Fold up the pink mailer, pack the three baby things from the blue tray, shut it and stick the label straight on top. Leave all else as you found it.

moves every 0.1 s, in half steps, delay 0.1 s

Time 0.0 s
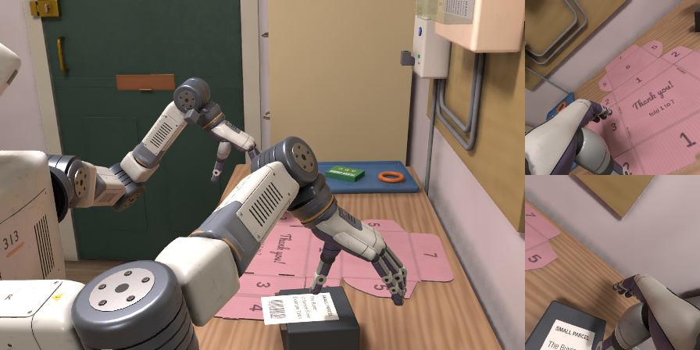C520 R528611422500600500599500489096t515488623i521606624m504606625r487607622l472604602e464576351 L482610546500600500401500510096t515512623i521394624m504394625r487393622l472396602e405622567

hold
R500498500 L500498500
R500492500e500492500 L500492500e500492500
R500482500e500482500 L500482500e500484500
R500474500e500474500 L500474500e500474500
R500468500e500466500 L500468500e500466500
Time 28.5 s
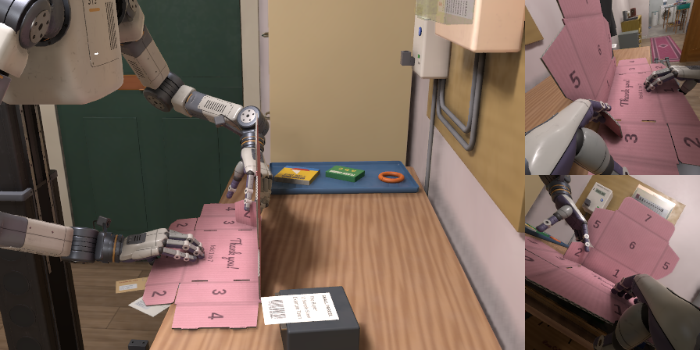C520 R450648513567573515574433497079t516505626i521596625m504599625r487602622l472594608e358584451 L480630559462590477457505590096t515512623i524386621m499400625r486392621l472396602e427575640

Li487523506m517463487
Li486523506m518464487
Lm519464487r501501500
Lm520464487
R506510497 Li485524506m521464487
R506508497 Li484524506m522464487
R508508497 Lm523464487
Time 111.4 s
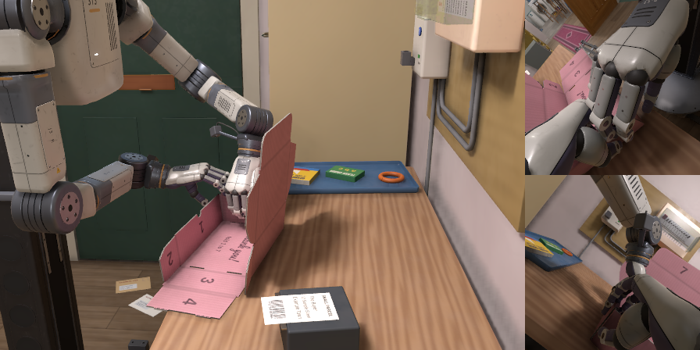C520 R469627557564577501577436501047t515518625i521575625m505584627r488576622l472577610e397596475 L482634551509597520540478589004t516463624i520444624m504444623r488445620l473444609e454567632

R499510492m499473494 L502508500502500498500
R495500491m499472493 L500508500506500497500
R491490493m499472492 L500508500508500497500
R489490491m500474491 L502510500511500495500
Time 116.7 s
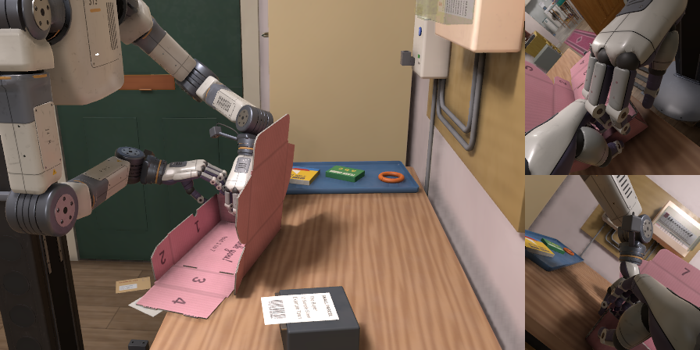C520 R467624556561579502579438501043t515518625i521575625m504576624r488576622l472577610e395596473 L482634551507599514536485592003t518464624i527446623m505445623r488444620l473444609e452567634

R508534497 L500508498508502499500
R510536497 L502508498508502499500
R513538495m501495503 L504508496506502499500t503473489i499515493
R515536493 L504510496
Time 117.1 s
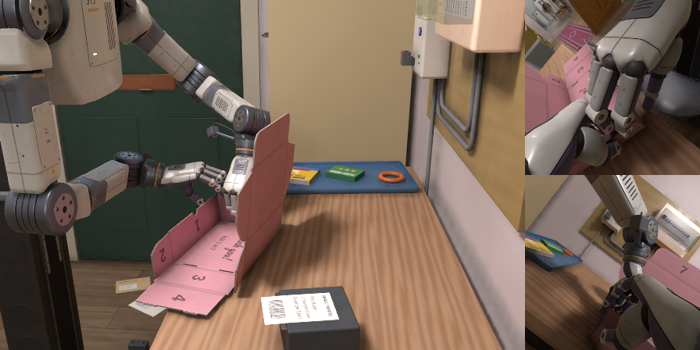C520 R466626556564577502577436501045t515518625i521575625m504581623r488576622l472577610e395596474 L481634551509598520537478590004t515464624i519446623m504445623r488444620l473444609e453567633

Rm501492504 Lt504473488i501514494
R513532493499500510500m501489503 L504508496500500500500
Rm500485501
R511528495499500510500m500480499
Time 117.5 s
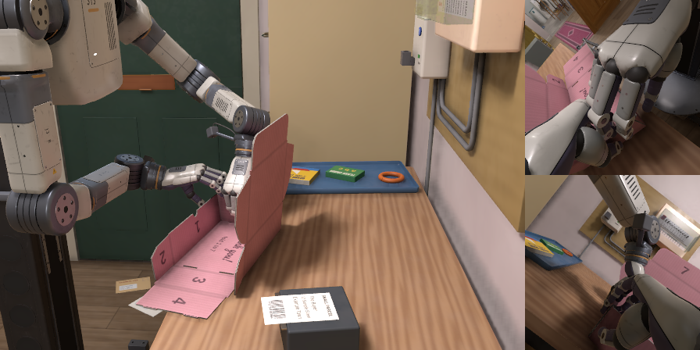C520 R467627556564576502576436501049t515518625i521575625m505588627r488576622l472577610e395596474 L481634551509597521537477590004t516464624i520445623m504445623r488444620l473444609e453568632

Rm500477498 Lt503474489i500516493
Rm500475497
R509526493m500473496 Lt503470486i499518491m500506497
R505516494m500472495 L504508500496500502500t503467484i498520489m500507496r500501500l500501500
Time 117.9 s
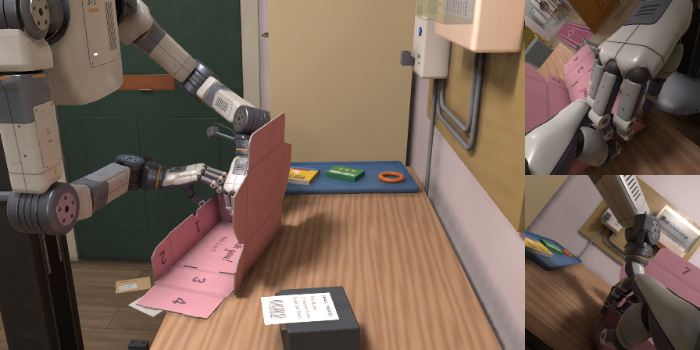C520 R467627556565576502576435502048t515518625i521575625m504586627r488576622l472577610e396596474 L481634551509597520537478590004t517464624i522445624m505445623r488444620l473444609e453568632

R501504494m500471494e501500494 L502508500491500505500i497521489
R494486495m500470493e497500494 L502510504487502507500
R489470493501502510500m500471491e491500493 L502510504483502506500i498520489r501502500
R486466475502506516500 L504510504483502506500i500519490
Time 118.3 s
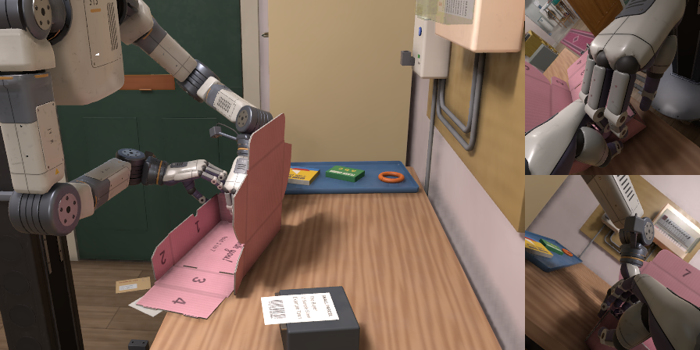C520 R467623556563578501578437502039t515518625i521575625m504568625r488576622l472577610e396596473 L481634551506599514539485591003t516463624i520445623m504445623r487445620l473444609e452567633

R495464449502510522500m500499499 L504510502487502505500
R501470422501514528500m500514505 L504510500492500503500
R503478404503518530500t500499500i500501500m500520505r500502500l500502500e476494454
R500486394505518529500m500515503e477492442 Li502519491m501508496r500503499
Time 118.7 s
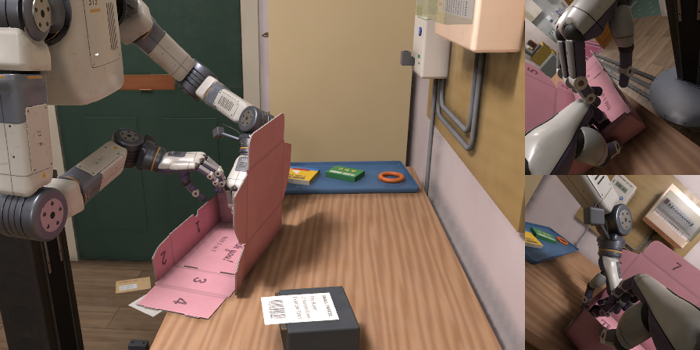C520 R465617544549587498587451495037t515518625i521574625m504565624r488576622l472577610e391596469 L481634551503600506540493592003t515463623i517444623m504444623r488445621l473444609e451567635

R498492391510516525500t500498500i500503500m500509501r500502500e476488433 L502510500500500500500
R494496391512514521500e473482423 L500510500i500521490
R492498391514514517500t500498500i500502500m500502500r500502500l500502500e472474415 Li497522488
R490502393517514516500r500501500e472468411
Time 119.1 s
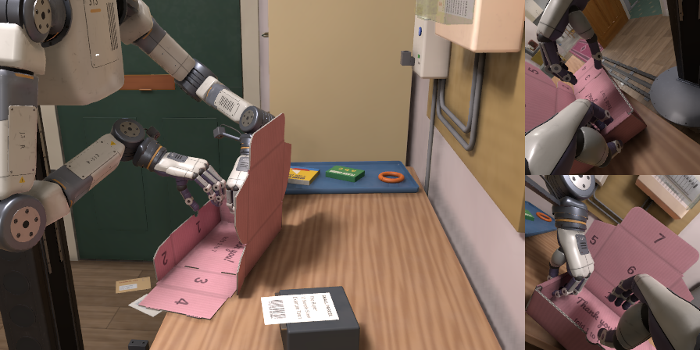C520 R464616522534594500593467482046t515517625i521577625m504577625r488578622l472579610e386593455 L482634551504600506539493592003t517463623i522444624m505444623r488445621l473444609e451567635

R490502393519514516500t500498500i500502500m500502500r500502500e473460407
R490504391516514518500i500501500e475452405 Li500521490r500503499
R492502391517514516500i500501500l500501500e479442404
R491502401515512515500
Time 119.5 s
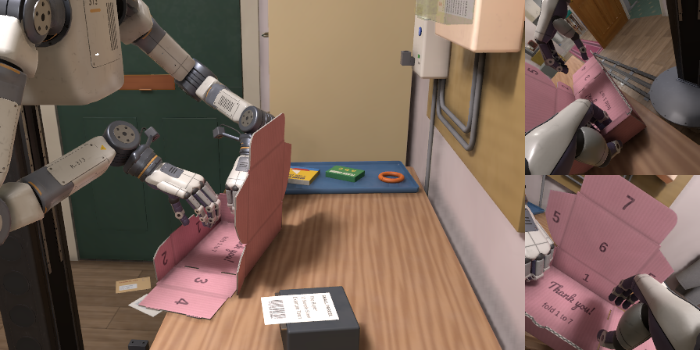C520 R461616500523597509594481470050t515515625i521579625m504579625r488580622l472581610e381585436 L482634551504600506540493592003t516462623i521444624m505444623r488445621l473444609e451567635

R494502417513510511500 Lt503469485i498522488r500504499
R495502447507506509500
R498502476504504504500
hold
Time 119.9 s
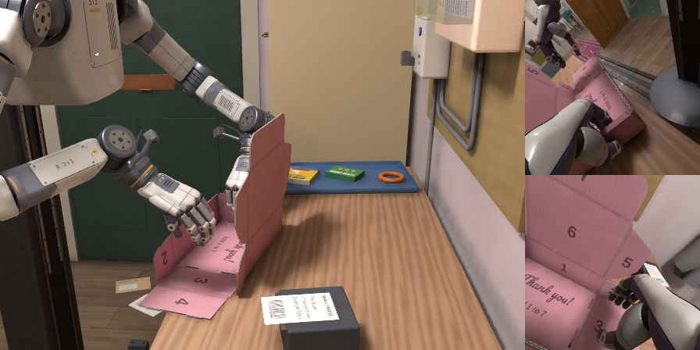C520 R460616486516597516593490464050t515515625i521579625m504579625r488580622l472582610e378574421 L482634551504600506539493592003t517463623i521444624m505444623r487445621l473444609e451567635

Lr501505498
hold
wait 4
R504502500
hold
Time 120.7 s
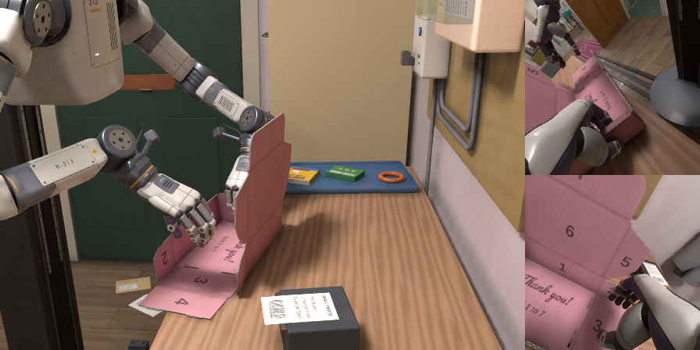C520 R460616486516597516592491463050t515515625i521579625m504579625r488580622l472582610e378574420 L482634551504600506540493592003t517463623i521445624m505444623r488446621l473444609e451567635

R502500500
hold
hold
R500510480502502500500
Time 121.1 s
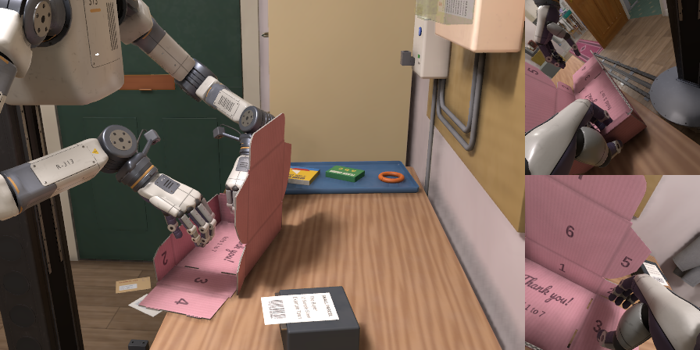C520 R460616486516597516592491463050t515515625i521579625m504579625r488580622l472582610e378574420 L482634551504600506540493592003t517463623i521445624m505444623r488446621l473444609e451567635

R498522460504504500500
R496536433508506501500e485442446
R504542418510508501500e489434443
R527544424510508501500e504454458
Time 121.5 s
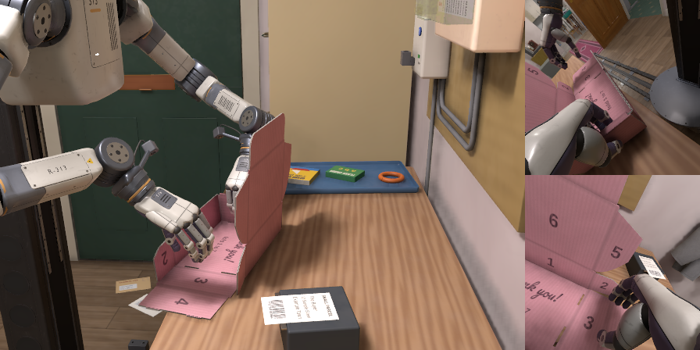C520 R459620479517597518592492461050t515515625i521579625m504579625r488580622l472582610e376568415 L482634551504600506540493592003t517463623i521445624m505444623r488446621l473444609e451567635

R553540445e522488484
R575536467e540520506
R582530486500500500500e549534517
R568524508502492500500
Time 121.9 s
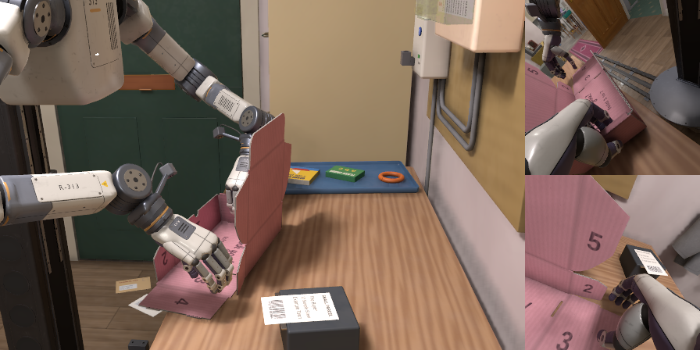C520 R471630466517596522590494457050t515514625i521579625m504579625r488580622l472582610e380564410 L482634551504600506540493592003t517463623i521445624m505445623r488446621l473444609e451567635

R544516522504484500500
R516508526506474501500
R494502518506466501500
R479498506504464502500
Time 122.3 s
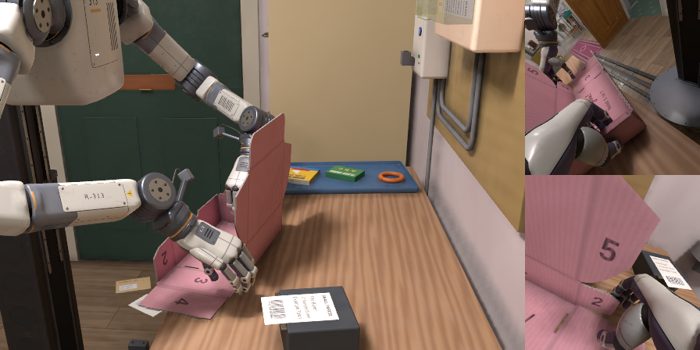C520 R478632470513595527595496469050t515514625i521579625m504579625r488580622l472582610e388567411 L482634551504600506540493592003t517463623i521445624m505444623r488446621l473444609e451567635

R470498503502468502500
R456496516502476502500
R447496533502488500500 Lm500507497r501506497
R451498554498498498500
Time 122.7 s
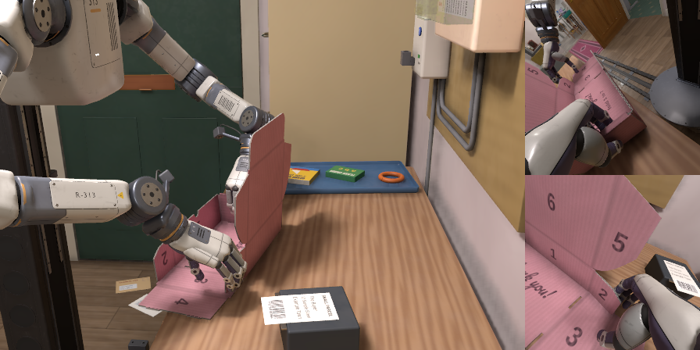C520 R470632473506595530599497489050t515514625i521580625m504579625r488580622l472582610e388559405 L482634551504600506540493592003t517463624i521445624m505445623r488446621l473444609e451567635

R461500569496504496500e472544538
R480502578495508491500i500498500e476566560
R496506582491514487500e476582582
R514510580486520483500e480590605
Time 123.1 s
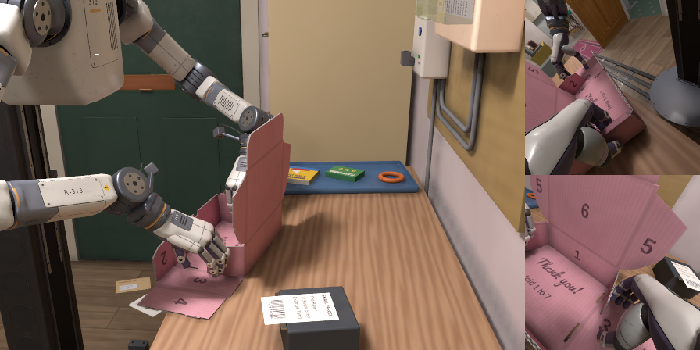C520 R464632486511595527599492485051t515514625i521580625m504579625r488580622l472582610e382567412 L482634551504600506540493591003t517463624i521445624m505444623r488446621l473444609e451567635

R529512573484522480500i501498500e487588617
R546512563482524480500e501578619
R556512550484524482500
R553510531487518487500
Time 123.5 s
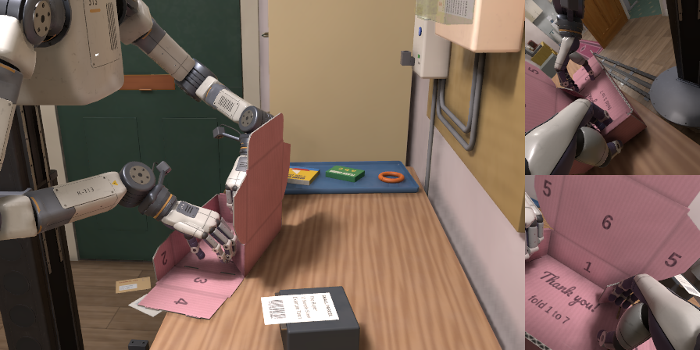C520 R469634498526595516594479474049t515514625i521578625m504579625r488580622l472582610e379584434 L482634551504600506540493591003t517463624i521445624m505444623r488446621l473444609e451567635

R543508516491512491500i500501500
R526504504
R512502501498502498500i500501500m500501500
R502500500i500501500
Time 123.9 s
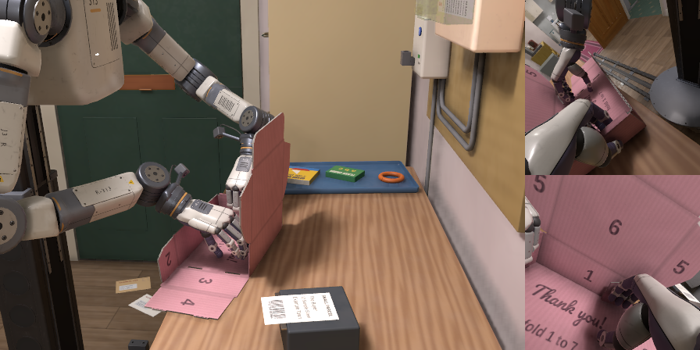C520 R478635502534594506589470466049t515514625i521578625m504578625r488580622l472582610e383590446 L482634551504600506540493592003t517463624i521445624m505445623r488446620l473444609e451567635

hold
Rm500502500
hold
R494498495502496502500
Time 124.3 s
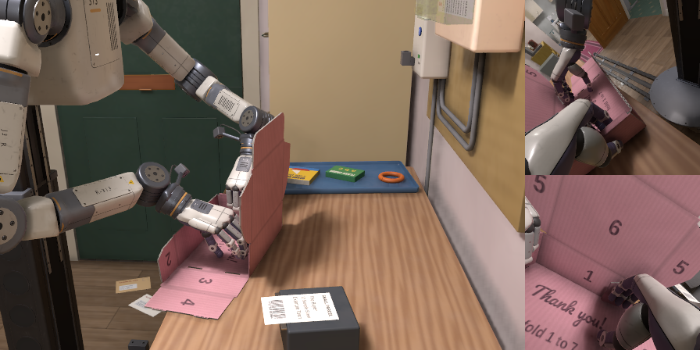C520 R478635503534594506589470466050t515514625i521579625m504579625r488580622l472582610e383590447 L482634551504600506539493592003t517463624i521445624m505445623r488446620l473444609e451567635

R481494490506490505500 Lt502470486r501504498
R466490475509484511500
R452486457513476515500m500501501
R450484439516474518500i500501500e492426377
